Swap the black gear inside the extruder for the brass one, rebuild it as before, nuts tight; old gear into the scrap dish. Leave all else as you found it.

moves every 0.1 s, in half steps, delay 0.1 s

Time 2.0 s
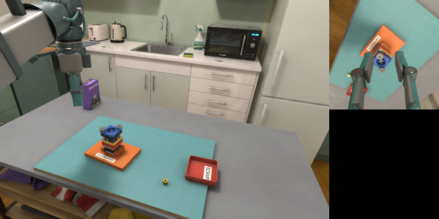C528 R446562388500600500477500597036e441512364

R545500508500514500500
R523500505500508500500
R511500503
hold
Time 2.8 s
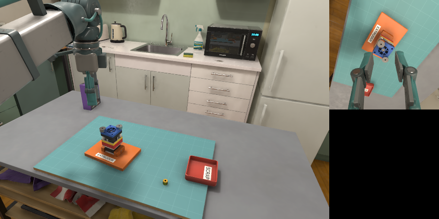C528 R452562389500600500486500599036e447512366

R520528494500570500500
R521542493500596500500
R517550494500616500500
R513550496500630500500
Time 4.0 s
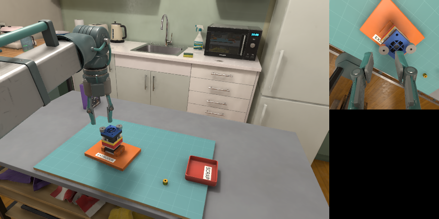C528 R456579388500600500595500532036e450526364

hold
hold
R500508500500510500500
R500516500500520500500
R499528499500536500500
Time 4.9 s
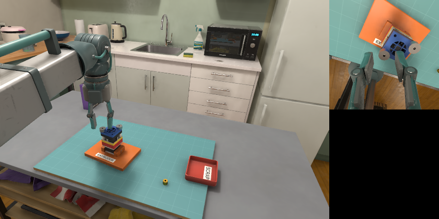C528 R456585388500600500600500505036e450532364

hold
hold
hold
hold
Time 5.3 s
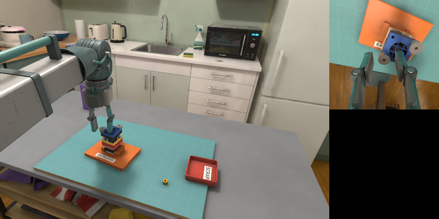C528 R456587388500600500600500497036e450533364

R500500500500500500473
hold
hold
hold
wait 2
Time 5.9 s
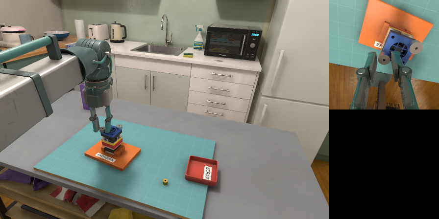C528 R456587388500600500600500497018e450533364

hold
hold
R500500500500494500500
R500500500500466500500
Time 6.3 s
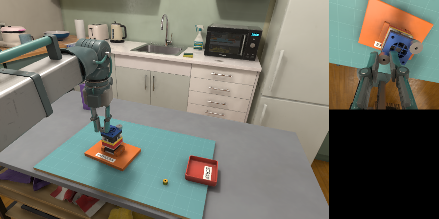C528 R456587388500600500600500497018e450533364

R500500500500438500500
R500500500500440500500
hold
hold
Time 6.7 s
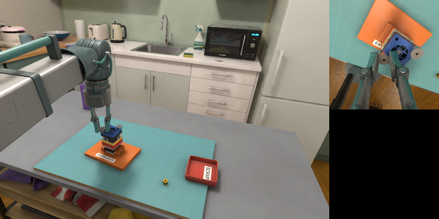C528 R456587388500600500598500520018e450533364

R500500500500494500500
hold
hold
hold
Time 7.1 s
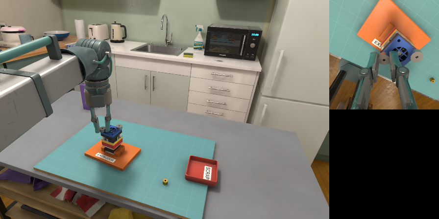C528 R456587388500600500596500527018e450533364

R500500500500456500500
R500500500500412500500
R500500500500378500500
R500500500500364500500
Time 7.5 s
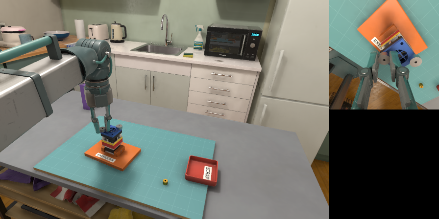C528 R456587388500600500585500553018e450533364

R500500500500360500500
R500500500500358500500
R500500500500358500500
R500500500500358500500
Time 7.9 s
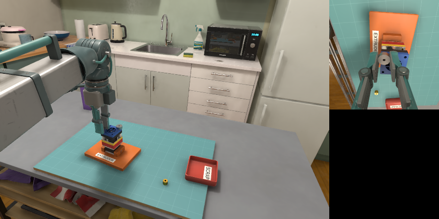C528 R456587388500600500514500599018e450533364

R500500500500358500500
R499500499500358500500
R499500499500358500500
R499500499500356500500
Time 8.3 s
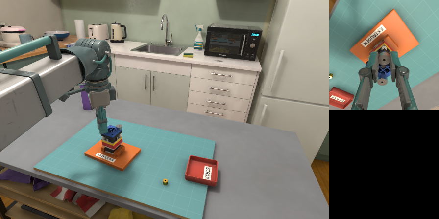C528 R456587388500600500440500580018e450533364

R499500499500356500500
R499500499500358500500
R499500499500358500500
R500500500500358500500
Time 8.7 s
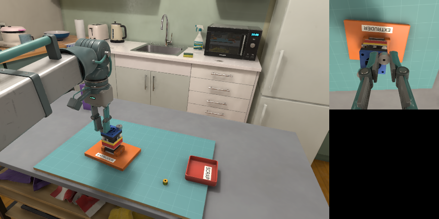C528 R456587388500600500401500513018e450533364

R500500500500358500500
R500500500500358500500
R500500500500358500500
R500500500500356500500
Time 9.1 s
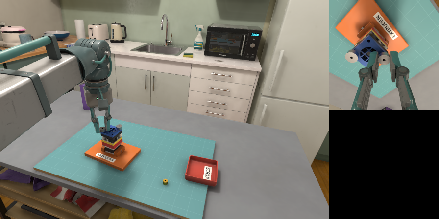C528 R456587388500600500415500447018e450533364

R500500500500356500500
R500500500500358500500
R500500500500358500500
R500500500500358500500
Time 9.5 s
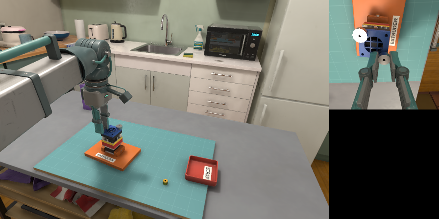C528 R456587388500600500489500401018e450533364

R500500500500358500500
R500500500500358500500
R500500500500358500500
R500500500500364500500
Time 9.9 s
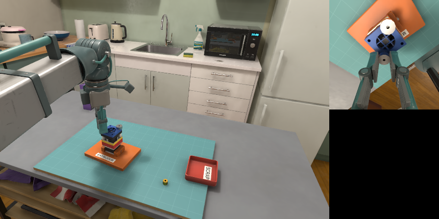C528 R456587388500600500563500422018e450533364

R500500500500400500500
hold
hold
hold
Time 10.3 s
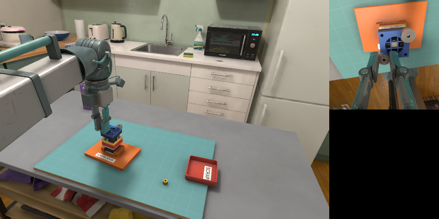C528 R456587388500600500589500455018e450533364

hold
hold
R500500500500508500510
R500500500500524500500
R500500500500562500500
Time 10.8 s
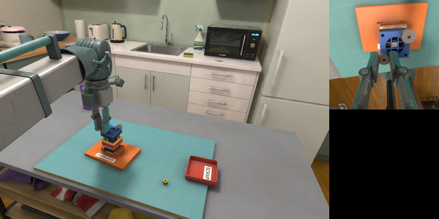C528 R456587388500600500589500454018e450533364

R500500500500602500500
R500500500500628500500
R500500500500642500500
R500500500500646500500
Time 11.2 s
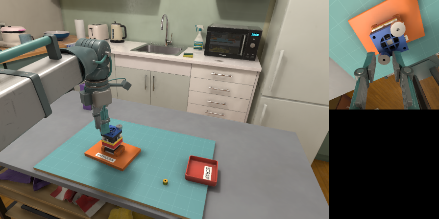C528 R456587388500600500552500415028e450533364

R500500500500648500500
R500500500500648500500
R500500500500648500500
R500500500500648500500
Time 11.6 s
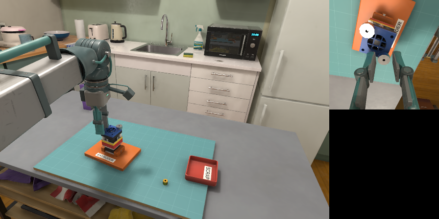C528 R456587388500600500483500401028e450533363

R500500500500648500500
R500500500500648500500
R500500500500648500500
R500500500499648501500
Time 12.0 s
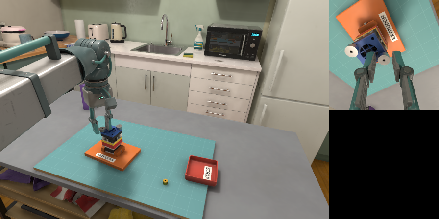C528 R456587388500600500411500454028e450533363

R500500500499648501500
R500500500500648500500
R500500500500648500500
R500500500500648500500
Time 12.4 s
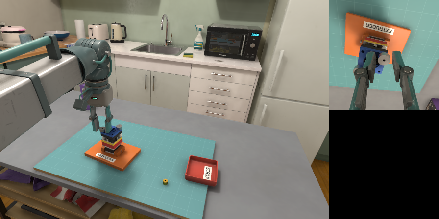C528 R456587388500600500406500534028e450533364

R500500500500648500500
R500500500500650500500
R500500500500650500500
R500500500500648500500
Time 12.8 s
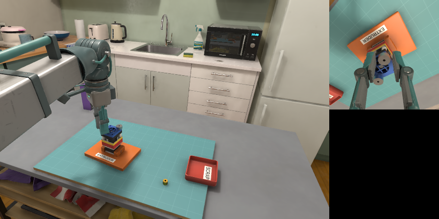C528 R456587388500600500461500592028e450533364

R500500500500648500500
R500500500500648500500
R500500500500648500500
R500500500500648500500
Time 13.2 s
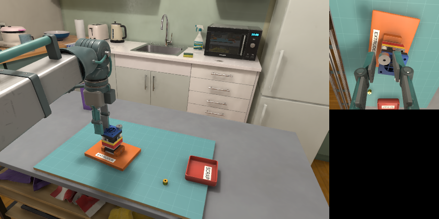C528 R456587388500600500532500595028e450533364

R500500500500648500500
R500500500500648500500
R500500500500642500500
R500500500500602500500
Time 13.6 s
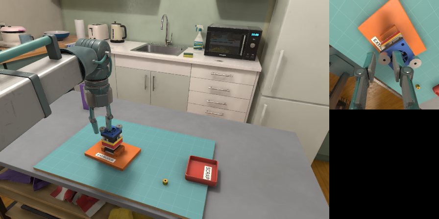C528 R456587388500600500595500531028e450533364

R500500500500558500500
hold
hold
hold
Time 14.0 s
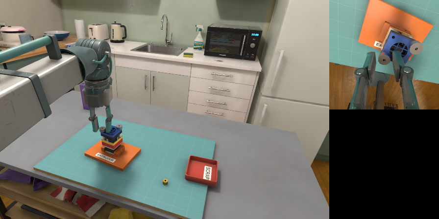C528 R456587388500600500600500498028e450533364

hold
hold
R500500500500500500486
hold
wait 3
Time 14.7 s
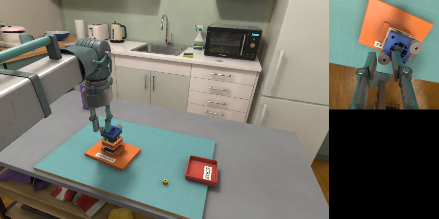C528 R456587388500600500600500497020e450533364

hold
R500500500500500500493
R500500500500500500504
R500500500500476500500
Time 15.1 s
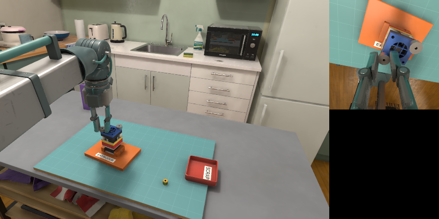C528 R456587388500600500600500497019e450533364

R500500500500430500500
R500500500500390500500
R500500500500364500500
R500500500500356500500
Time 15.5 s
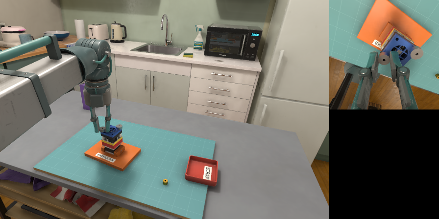C528 R456587388500600500594500535019e450533364

R500500500500352500500
R500500500500350500500
R500498500500350500500
R500498500500350500500
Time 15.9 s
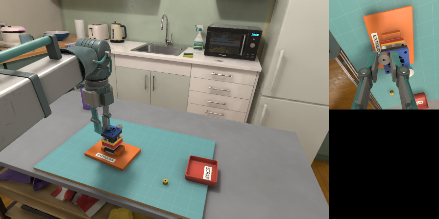C528 R456587388500600500538500592019e450533364

R500500500500350500500
R500500500500348500500
R500498500500348500500
R500498500500348500500
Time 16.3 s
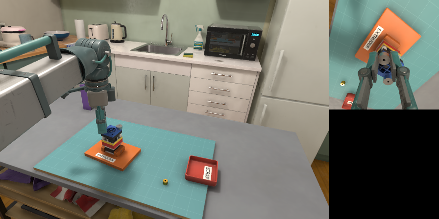C528 R456587388500600500467500594019e450533364

R500498500500350500500
R500498500500350500500
R500498500500350500500
R500498500500350500500
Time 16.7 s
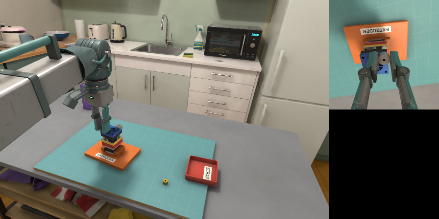C528 R456587388500600500404500528019e450533364

R500498500500350500500
R500498500500350500500
R500498500500348500500
R500498500500348500500
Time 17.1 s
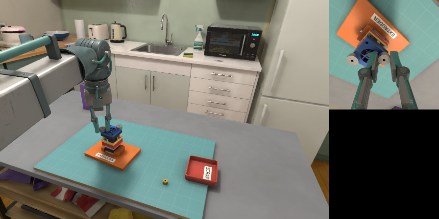C528 R456587388500600500415500448019e450533364

R500498500500348500500
R500498500500350500500
R500498500500350500500
R500498500500350500500
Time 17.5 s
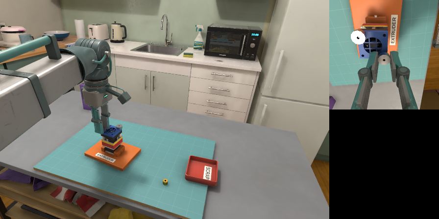C528 R456587388500600500472500404019e450533364

R500498500500350500500
R500498500500350500500
R500498500500350500500
R500498500500374500500
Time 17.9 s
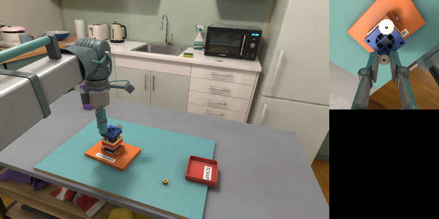C528 R456587388500600500552500415019e450533364

R500498500500418500500
hold
hold
hold
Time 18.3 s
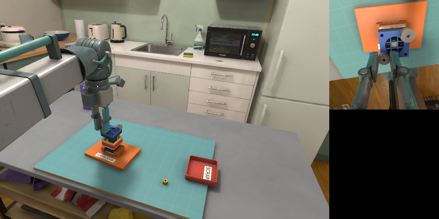C528 R456587388500600500589500455019e450533364

hold
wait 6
R500496500500510500510
R500496500500524500508
R500496500500562500500
